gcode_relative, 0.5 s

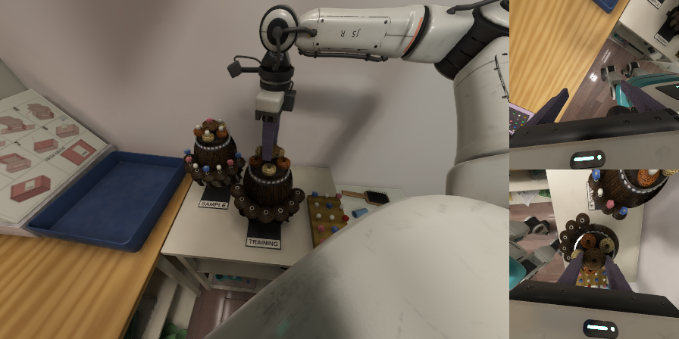R 426 -291 302, 0 0 -100, 62 -78 0, 52. L 208 309 511, 0 0 -100, 0 -100 0, 128. Base. Head -34 45. Camera 137 -45 600, 59 -39 -71, -56 -83 0

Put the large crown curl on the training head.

T1 G91 G1 X0.1 Y-1.3 Z-12.2 A-0.3 B-0.4 C0.0 S66.7
